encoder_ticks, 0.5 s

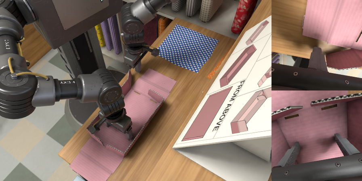R joints 99 20 -116 102 -65 3 64, 505 -160 15, 0 0 -100, -96 -28 0, 90. L joints 105 1 -121 132 -57 -8 -128, 330 78 25, 1 0 -100, 29 -96 0, 0. Torso joints 628. Base. Camera 908 -316 887, -48 30 -83, 63 78 -8
3169,2272,723,3206,1303,2085,2781,90,3248,2057,675,3555,1397,1959,591,0,628,0,0,2048

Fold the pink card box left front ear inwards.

3159,2270,719,3199,1311,2079,2775,90,3248,1961,711,3558,1390,1966,697,0,625,0,0,2048
